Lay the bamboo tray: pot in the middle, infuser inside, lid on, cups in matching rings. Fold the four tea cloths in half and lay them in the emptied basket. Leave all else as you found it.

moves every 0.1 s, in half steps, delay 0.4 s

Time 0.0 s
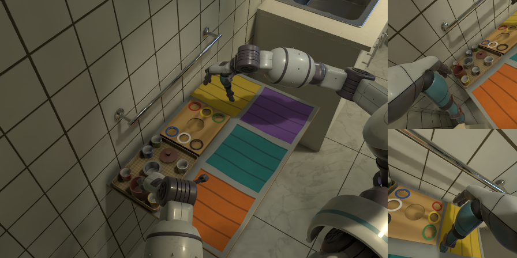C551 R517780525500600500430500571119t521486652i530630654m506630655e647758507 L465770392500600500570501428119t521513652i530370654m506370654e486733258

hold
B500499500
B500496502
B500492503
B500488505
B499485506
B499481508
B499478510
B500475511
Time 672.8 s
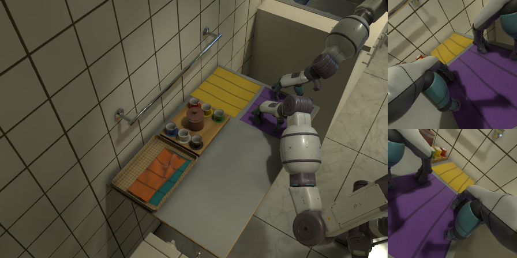C551 R597817545501600500408501540064t521516654i530600655m506600654e702725610 L570816508499600501571501430064t521484653i530400655m506400655e593803381

Lm500499500
Rt499500500
Ri500501499
hold
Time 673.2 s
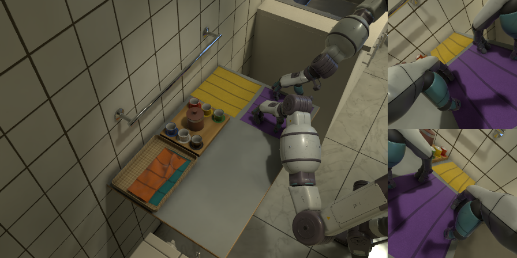C551 R597817545501600500408501539064t522516654i530600655m506600654e701724610 L570816508499600500571500430064t521484654i530400655m506400654e593803382

Lt501502499
R500506500i500501500
Ri500501501
Lt500501500
Lt500500501
R500508502500500500500
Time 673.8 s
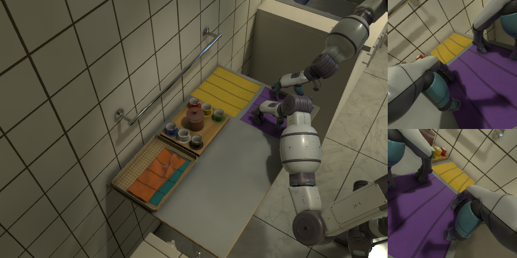C551 R597817545501600500408501539064t521516653i530601654m506600654e702725610 L570816508500600500571500430064t521484653i530400655m506400654e593803382

Rt500501500i500499500 Lt500498500i500501500m500501500
Rt500505500i500497500m500499500 L498508502t500494500i500504500m500502500
Rt500509500i500494500m500497500 Lt500490499i500506499m500503499
Lt500489499i500506499
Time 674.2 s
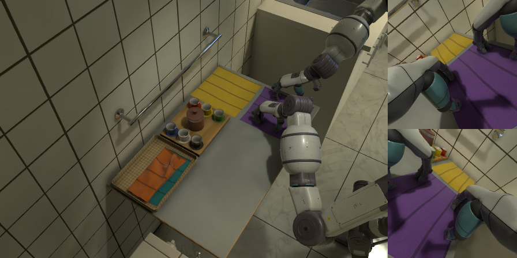C551 R597817545501600500408501539064t521516653i530600654m506600654e701725610 L571816508499600501571501430065t522485653i530400655m506400654e593804381

Rt501511499i500492499m500496499 Lt500487499i500508500m500504500
Rt501509499i500492499m500497499 Lt500489499i500506500
R500508500t501509499i500491500m500496500 Lt500491499i500507500m500504500
Rt500506499i500494500 Lt500497500m500504500
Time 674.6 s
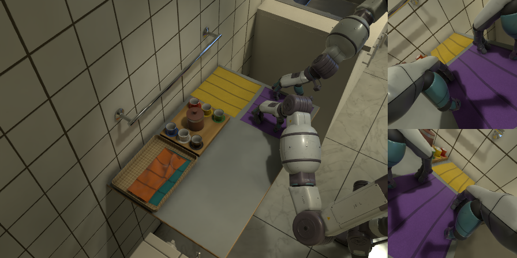C551 R597817545500600500408500539060t521519653i530599655m506599654e702725610 L570816508500600500571501430060t522482653i530402654m506402654e593803382

R500506500t500504500i500494500m500497500 Lt500499500i500505500
R502508500t500501500 L500508500t500503501i500502500m500501500
Rt500500501i500496500m500498500 Lt500505501i500501500
R502508500t500497501i500498500m500500501 Lt500506501
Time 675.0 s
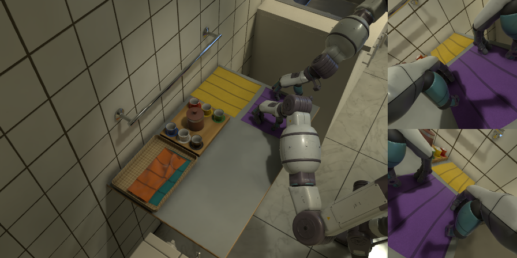C551 R597817545500600500408500539046t522528652i530594654m506595654e702725610 L570816509499600501571501430045t522471652i530406654m506405654e593803382

Rt499495501i500499500 Lt500507501
Rt499494500 Lt500508501
R502508500t499493500m500501500 Lt499509501
Rt499492500 Lt499509501
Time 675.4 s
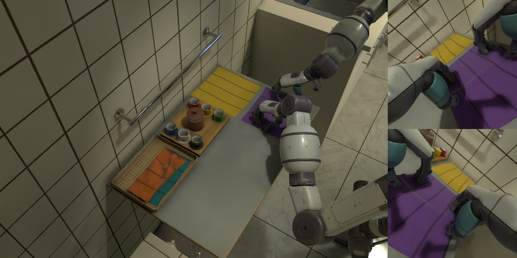C551 R597817545500600501408500539043t522529653i530593655m506592654e702725610 L570816509499600501571501430044t522472653i530406655m506407654e593803382

Rt500494501 Lt499509500
Lt499509500
hold
Ri499500500 Lt500505501
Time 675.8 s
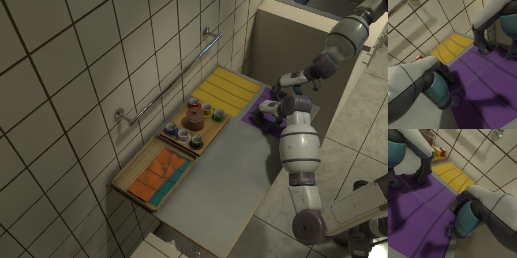C551 R597817545500600501408500539048t521524653i530593654m506593655e701725610 L570816509499600500571501430047t522474653i530407655m506407654e593803382

Lt500503501
Lt501499500i500501500
Lt501494500i500504500m500501500
Rt501500500i500498500m500498500 Lt501489499i500507499m500503500
R502506500t501504500m500499500 Lt501486499i500509499m500504500
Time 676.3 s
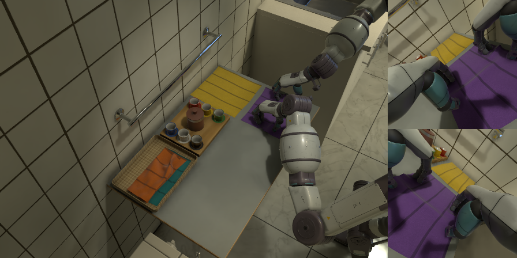C551 R597817545500600500408500539050t521523653i530593654m506593654e701725610 L570816509499600501571501430053t521480653i530406654m506407654e593803382

Rt501509499i500495500m500497500 L498508500t501486498i500509499m500504500
R500508500t501512498i500492499m500497499 Lt501488498m500504499
Rt501513498i500490499m500496499 Li500503500m500505500
Rt500506499i500492499m500497499 Lt500499500
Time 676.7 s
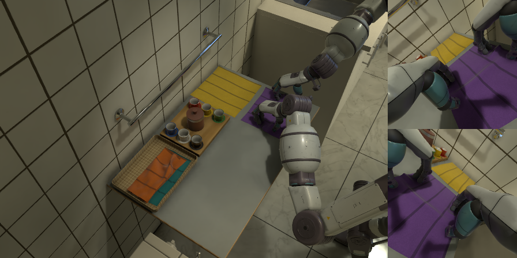C551 R597817545501600500408500539050t521523653i530593654m506593654e701725610 L570816509499600500571501430050t521478653i530407655m506408654e593803382

R502508500t500505500i500491499m500496500 L500508500t500501501
Rt500502500 Lt500502501
Rt500504499i500491499m500496500 Lt500500501m500503500
R502508500 Lt500501501
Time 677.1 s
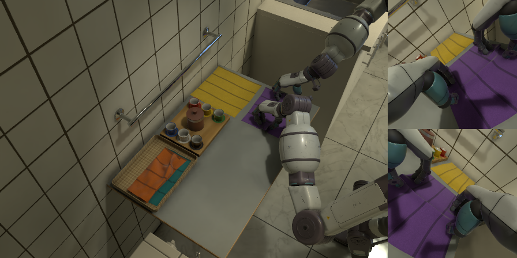C551 R596817545500600501408500539036t522534652i530591654m506589654e701725610 L570816509499600500571501430031t522466651i530416654m506412654e593803382

Rt500503500i500491499m500497500 L498508500t500498500i500502500m500504500
Lt500495499i500504500m500505499
R502508500t500503500i500491499m500498500 Lt500492498i500506499m500506499
Rt500503499i500491498m500497499 Lt500491498i500506499m500506499
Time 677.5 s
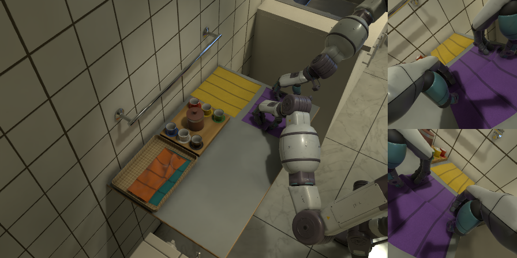C551 R596817546500600501408500539028t522538651i530588654m506585654e701725610 L570816509499600501571501430030t522466652i530417654m506413654e593803382

Rt500504499i500491498 L498508500t501492498m500504499
Rt500504499i499491498m500497500 Lt500495499i500506499m500503499
R502508500 L500508500i500506499m500503500
Rt500503500 Lt500498500
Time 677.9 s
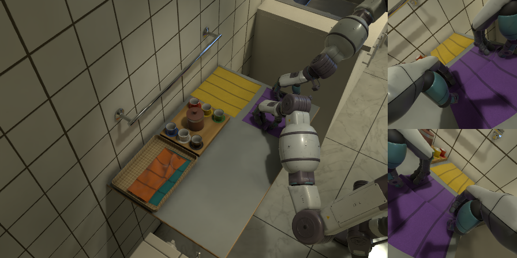C551 R596817546500600501408499539022t522541651i530585654m506582654e701725610 L570816509499600500571501430025t522464652i530419654m506417654e593803383

R502506500t500503500i500494499m500498500 Lt500498500i500506499m500502500
R502506500 L500508498t500497500m500502500
R500508502t500503499i500494499m500497499 L500508500i499506499m500503500
L500510500t500497500i499506499
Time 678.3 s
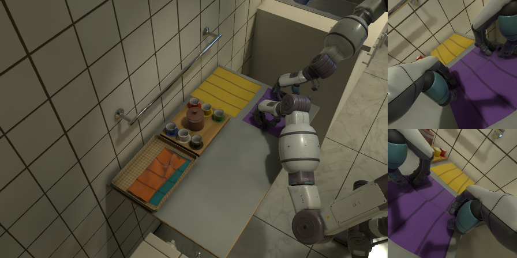C551 R595817546500600500408500539014t523545650i530580653m506579653e701725610 L569816510499600501571501430014t522456650i530422653m506422653e593803383

Rt500502500m500498500 Li500507499m500503500
R502506500i500496499 L500508498t500497500
Lt500498500m500502500
Rt499502500i500495500m500498500 Lt500501501
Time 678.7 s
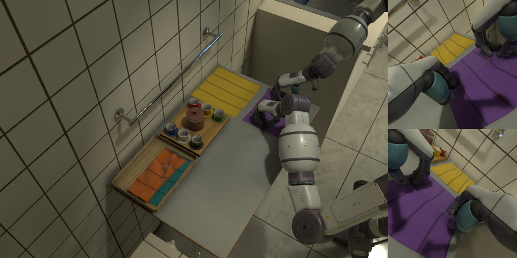C551 R595817546500600500408500539009t523548650i530576653m506577653e701725610 L569816510499600501571501430009t522453650i530424653m506424653e593803383

Lt499503501i499504499
Lt499505502i499503500
R504508499t499499500m500499500 Li500502500m500500501
Rt500498501i500497499 Lt500503501
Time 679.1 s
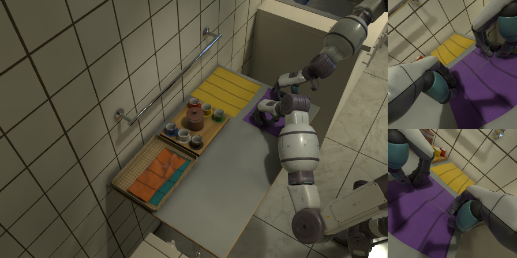C551 R595817546500600500408500539005t523549650i530575653m506575653e700725610 L568816510499600501571501430004t523450650i530426654m506427653e593803383

L501510496
Li500503500m500501500
Rt500498501i500498500
Rt500497501m500500501 L502508498t499502501i500502500m500499500
Rt499494502i500503501m499501501 L502508498i500501500
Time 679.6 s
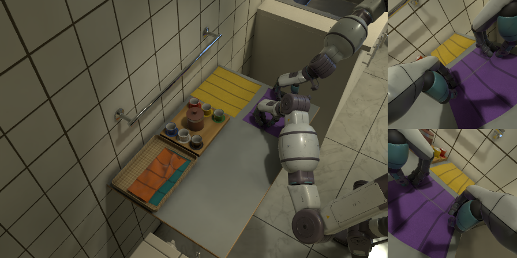C551 R595817546500600500408500539004t522549651i530574654m506574653e701725610 L569816510499600501571501430007t522454652i530426654m506427654e593803383

R502506500t500498501i499500500 L500508498498500500500t500502501
Rt500503499i500498499m500500499 L500506500t500502500
Rt500505499i500496499m500499500
Rt500506499 Lt500499500i500503499m500501500
R500504500t501507498i500494498m500498499 Lt500497500i500504499
Ri499494498m500497499 Lt501493498i499506498m500502499
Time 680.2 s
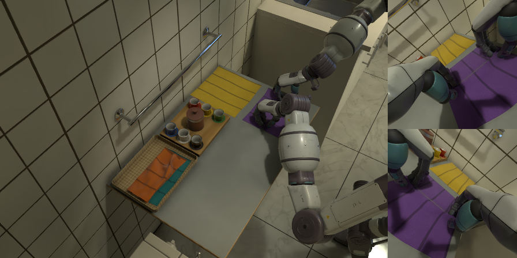C551 R595817546500600500408500539009t522545652i530575654m506574654e701725610 L569816510499600501571502430010t521457653i530425655m506427654e593803383

R502506500500500500500 Lt501489497i499508498m500503499
Rt500504499 Lt501491497m500502499
L498504500i500503499
Lt501495499i500504499m500501500
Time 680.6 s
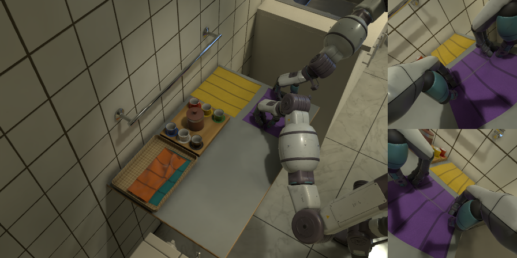C551 R595817546500600500408500539002t522551651i530573654m506573654e700725610 L569816510499600501571502430010t521457653i530427655m506427654e593803383

R500506502i500495499 Lt501494498i500504498
L498506500t501493498i500505498
Lm500502499
Rm500498500
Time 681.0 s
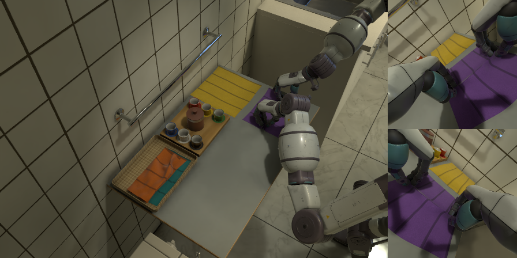C551 R595817546500600500408500539000t522552651i529572653m506572653e701725610 L569816510499600501571501430001t522451652i530431654m506429653e593803383

Ri500495499
Rt501505499 Lm500501500
R500504502t501506498
Ri500495498m500498499
R500506500
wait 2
R500500500i500495499 L500500500i500505499
R500494500t500505498 L500494500t501495499
R500486500t500505499 L500486500i500505499
R500480498t500505499 L502480500
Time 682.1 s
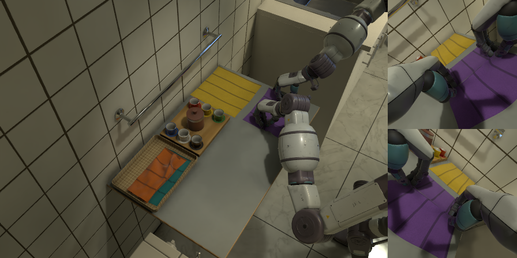C551 R595817546500600500408500540000t522551651i530571653m505571654e700725610 L568816510499600501571501430000t522450651i530431653m506431653e593803383

R500476498 L502474500
R500474498 L500474502
R498478500 L500478502
R498484500 L500486502
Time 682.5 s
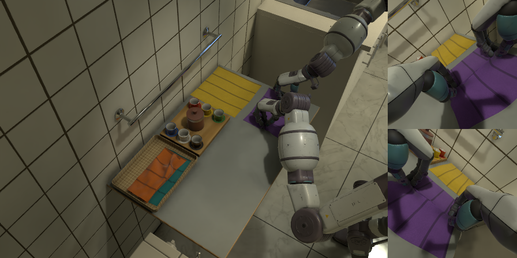C551 R595815546500600500408500540000t522551652i530571654m505571654e701724610 L569814510499600500571501430000t522450652i530431654m506431653e592803384

R500492500 L500492500
hold
hold
R500500500
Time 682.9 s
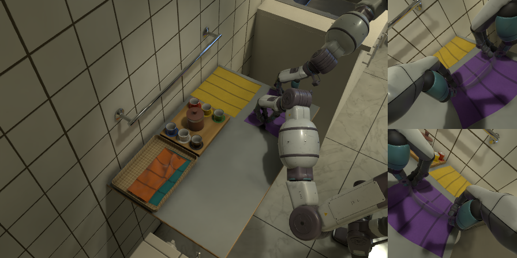C551 R595810546500600500408500539000t522551652i530571654m505571654e702723610 L569809510499600500571501430000t522450652i530431654m506431653e591802386

hold
R500496500 L500496500
R500490500498500500500 L500490500502500498500
R500486500 L500486500
R500486500 L500486500
R500490500 L500490500
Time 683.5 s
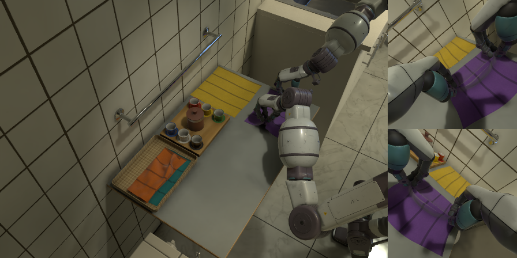C551 R595809546500600500408500539000t522551652i530571654m505571654e702722611 L569809510499600500571501430000t522450652i530431654m506431653e590801386

hold
R500506500 L500506500
R500512500 L500512500t500495499
R500516500t501503499i499497499 L500516500t500497499i500503499
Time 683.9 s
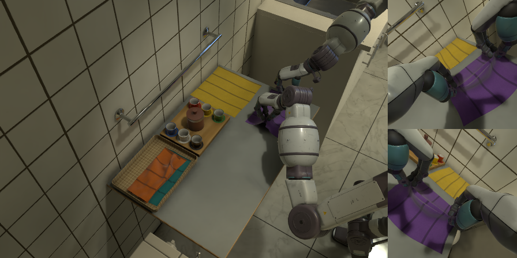C551 R595807546500600500408500539000t522551652i530571654m505571654e703722611 L569806510500600501571501430000t522450652i530431654m506431653e590801387

R500516500t500498500i500499500m500499500 L500516500t500501500i500501499m500499500
R500516500t500491501i500504501m500504501 L500516500t499508501i500495500m500495501
R500514500t500493501i500501501m500501501 L500514500t499505501i500497500m500498501
R498512500t500491501i500504501m500504501 L500512500t500508501i500494501m500496501
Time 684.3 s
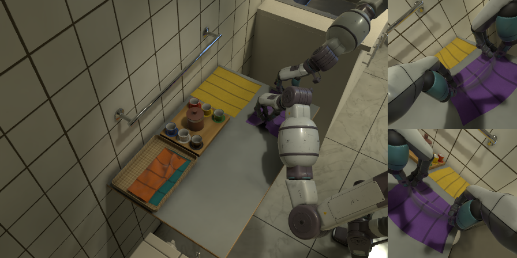C551 R595808546500600500408500539000t522551652i530571654m505571654e703722611 L569807510500600501571501430000t522450652i530431654m506431653e590801387

R498510502t500498501i500501500m500501500 L500510500t500503501i500498501m500499501
R500510502t500496500i500504500m500504500 L500510500t500505500i500495500m500495500
R500510500t500501500i500500499m501500500 L500512500t500501500i500499500m500499500e497498496
R500512500t500497500i500503500m500503500e494500499 L500512500t500503500i500497500m500496500
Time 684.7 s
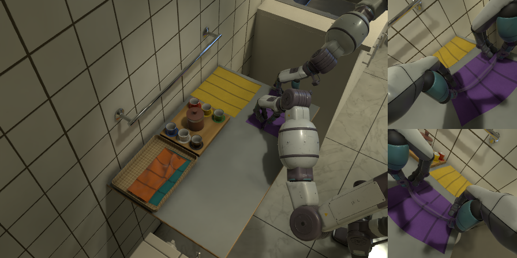C551 R595811546500600499408501539008t521544653i530573655m505573654e702723610 L569810510500600501571501430007t521455653i530428654m506428654e591802386

R500514500t500499500i500501500m500501500e494496501 L498512500t500501500i500499500m500499500
R500514500t500496500i500504500m500504500e494502499 L500514500t500504500i500496500m500496500
R500512500t500493500i500506500m500506500 L500514500t500507500i500493500m500493500
R500508500t500491500i500508500m500508500 L500508502t500508500i500492500m500492500
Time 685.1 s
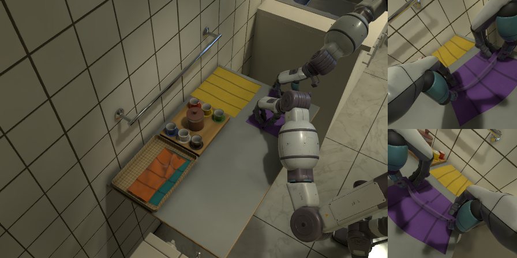C551 R594813546500600500408500539013t521541653i530575654m506575654e702724610 L569813510500600501571501430015t521460653i530424654m506424654e592803385

L500504502
R500504500 L500504500
hold
Rm500501500
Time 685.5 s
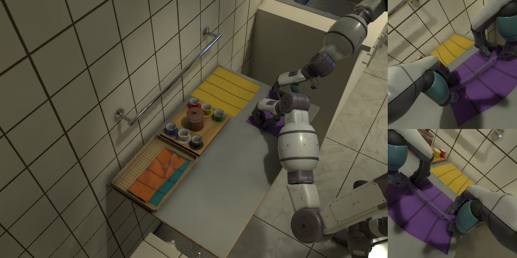C551 R594816546500600500408500539024t521536653i530580654m506580654e701724610 L569815510500600501571501430026t521465653i530419654m506419654e592803384

hold
Rt500502500i500499500m500499500 Lt500499500m500501500
Rm500499500
Rt501506499i500497499m500498499 Lt501495499i499502499
Rt500502500i500498500m500498500 Lt501491498i499505499m500502499
Rt500503500m500499500 Lt500499500i500501500m500502500
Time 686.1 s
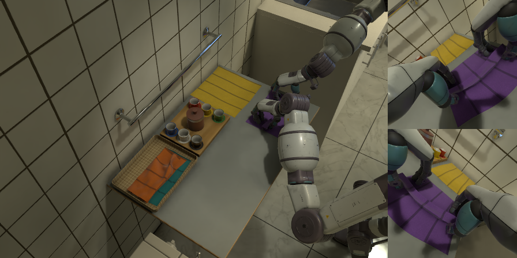C551 R594817546500600500408500539033t521531653i530584655m506585654e700725610 L569816510500600501571501430033t521469653i530415654m506415654e593803384

Rt500505499i500497500m500498500 Li500498501m500501500
Rt500500501i500499500m500499500 Lt500499500i501500500m500501500
Rt500499500 Lt500501500i500500501m500501500
Rt500502500i500498500m500499500 Lt500502500i500501500m500499500
Rt500501500i500499500 Lt500499500i500501500m500501500
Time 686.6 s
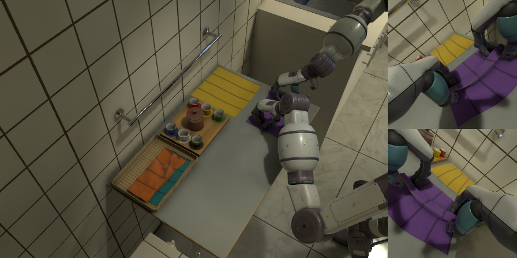C551 R594817546500600500408500539027t521535653i530582655m506583654e700725610 L569816510500600501571501430026t522464652i530418654m506417654e593803384

Rt500503500 Lt500500501i500502500
Rt500498500m500499500 Lm500501500
Lt500496499i500504499m500502499
Rt500498500 Lt500499500i500502500m500501500
Lt500497499
Rt500502500i500498500m500497500 Lt500503501i500498501m500499501
Rt500503500m500499500 Lt500499500i500502500m500502500
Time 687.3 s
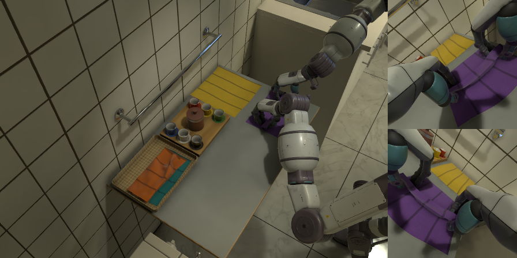C551 R594817546500600500408500539022t522538653i530580654m506581654e700725610 L569816510500600501571501430026t521465653i530418655m506418654e593803384

Rt500499500i500501500m500500501 Lm500501500
Rt500499500i500501500 Lt500501500i500501500m500500501
Rt500504499i500497499m500498499 Lt500499500i500501500m500502500
Rt501510498i500493499m500496499 Lt500497499i500503499m500501499
Rt500499500i500501500m500499499 Lt501492498i500506498m500503498
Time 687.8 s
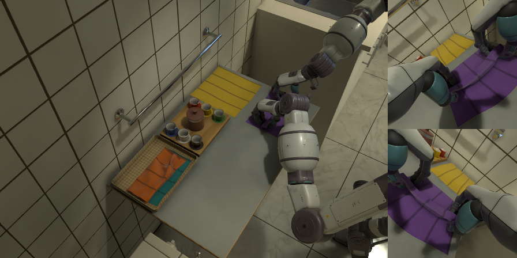C551 R594817546500600500408500539021t522537653i530579654m506579654e700725610 L569816510500600501571501430024t521464653i530420655m506419654e593803384

Rt500498501i500502501 Lt501489498i500507498m500503499
Rt500501500i499500500m500499500
Rt500507499i500495499m500497500 Lt499506502i500495502m500499502
Rt501508498 Lt499506502i500496502m500499501
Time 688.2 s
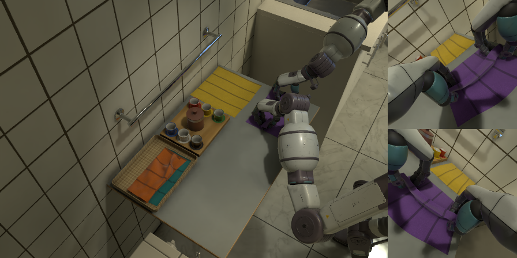C551 R594817546500600500408500539019t522538653i530578654m506579654e700725610 L569816510500600501571501430021t522463653i530422655m506420655e593803384

Ri500496499 Lt499501500i500500501m500501500
Rt501507498i500495499m500498499 L498500502t500492498i500506498m500503499
Rm500498499 Lt500501500i500500501m500500501
Lt500502502i500500501m500502501
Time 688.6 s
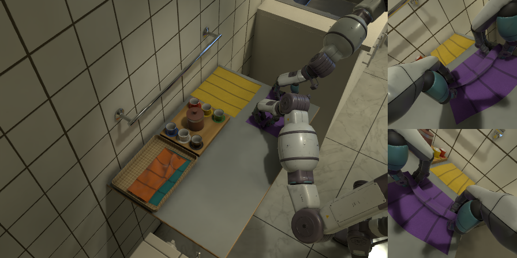C551 R594817546500600500408500539014t522542652i529576654m506577654e700725610 L569816510500600501571501430008t522454651i530428653m506423654e593803384

Rt501507498i500494498m500498500 Lt500503501i500498500m500499500
Lt500495499i500504498m500503499
Lt501489497i500508498m500504499
Lt501489497m500505499
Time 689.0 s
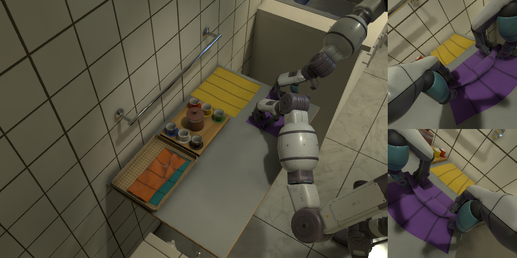C551 R594817546500600500408500539009t522545652i530575654m506574653e700725610 L568816511500600501571501430007t522454651i530428654m506424654e593803384

Lt500503501i500497501m500500501
Lt499507502i500497501m500499501
Rt502507498 Lt500502501i499500500m500500501
Rm500499500 Lt500494499i500505499m500503499
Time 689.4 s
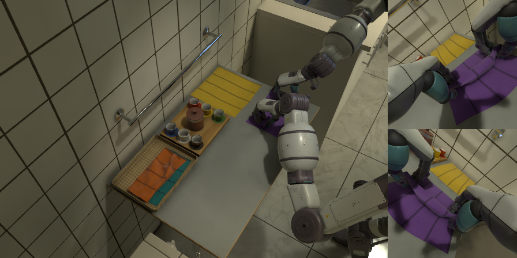C551 R594817546500600500408500539008t520545652i530574654m506572653e700725610 L568816511500600501571501430004t522453652i530430653m506426654e593803384

Lt501489497i500507498m500504498
Li500506498
Lm500502499
Ri499494499 Lt501493498
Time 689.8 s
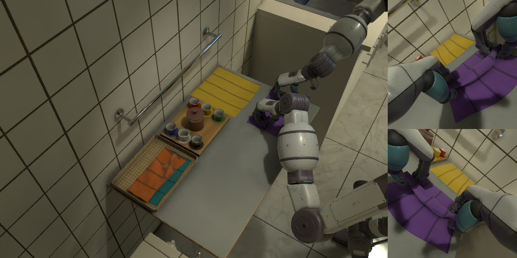C551 R594817546500600500408500539008t520545652i530574654m506572653e700725610 L568816511500600501571501430007t521455653i530429654m506427655e593803384

hold
Rt501505499 Lm500501500
Ri500497499m500499500 Li500506498
Rt501505499
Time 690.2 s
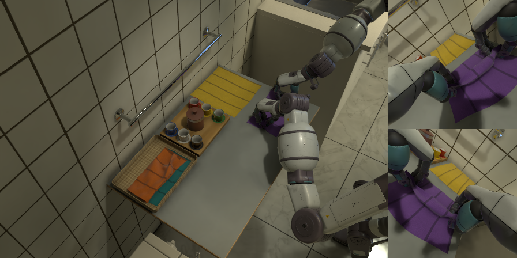C551 R594817546500600500408500539007t520545652i530574654m506572653e701725610 L568816511500600501571501430000t522450652i530432653m506431653e593803384

Rm500498500
Ri500496499 Lm500501500
R500494500t501505499 L500492500
R500484500m500498499 L500482500
R500470500 L498470500t500493498
R498458498502500502500t501506498i500495498 L498458500
R495444497 L495442497498500500500
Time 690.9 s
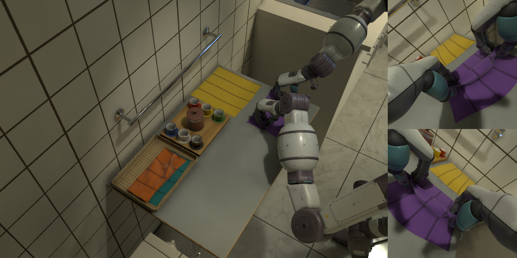C551 R594817546500600500408500539001t521549651i530570653m506571654e700725610 L568816511500600501571501430000t522450652i530432654m506432653e593803384

R493434493 L493432493t500492497
R486426486500498500500 L484426486i499507498e467468509
R479426479 L476426477500500502500
R467436469500500502500 L465436467
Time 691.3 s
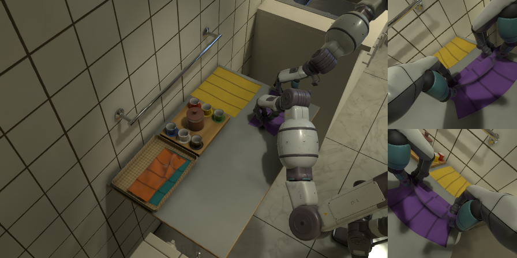C551 R594809546499600500408499539001t521549651i530570653m506571653e702723611 L568808511500600501571501430000t522450652i530432654m506433653e591802386

R457452456e431488496 L457452456m500501500
R448468447502500502500e408488492 L448468447500500500500
R443482442 L443482440502500500500
R442492438 L442492438502500502500
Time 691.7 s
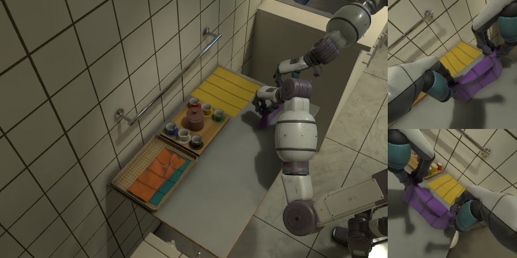C551 R591794543499600500408499539001t521549651i530570653m506571653e700718611 L564792507498600501571502430000t521450652i529432654m506433653e584796388

R440492438500500502500 L443492440
R443494440 L443494440
R443494440503500504500 L443494440
R442494438e410500463 L443494440502500502500e500478435
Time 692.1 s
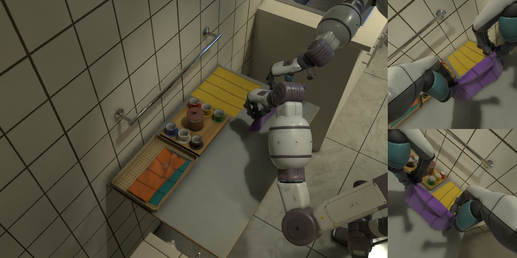C551 R579788531498600501408497539001t521549651i530570653m506571653e682717609 L553786495498600502571503430000t521450652i529432654m506433653e581792379

R443496440e414498462 L441494440
R443494440500500502500e417500458 L442494438502500502500
R443494440e421502457 L444496440
R443492440501500504500 L443494440502500502500
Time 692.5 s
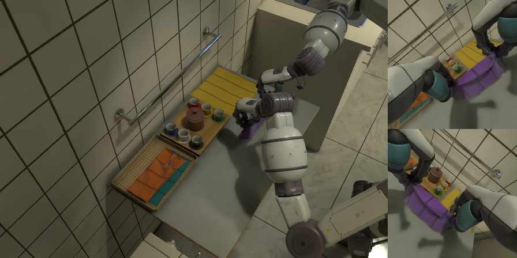C551 R567786518496600502408496539001t521549651i530570653m506571653e662718603 L541785482497600502571504430000t521450652i529432654m506433653e581788366

R443492440 L443494440
R443494440 L443494440
R442494438500500502500 L443494440502500502500
R444496438501498504500 L443496440
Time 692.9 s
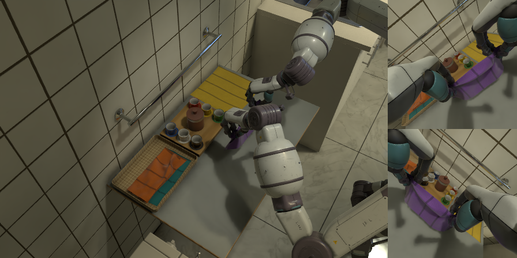C551 R555785504496600502408495539001t521549651i530570653m506571653e643718593 L529784469496600504571505430000t521450652i529432654m506433653e582784353

R444496440 L444496438502500502500
R443496440503500504500 L444496438
R443498440503500504500 L444498440501500504500
R444498438501498504500 L442500438503500504500
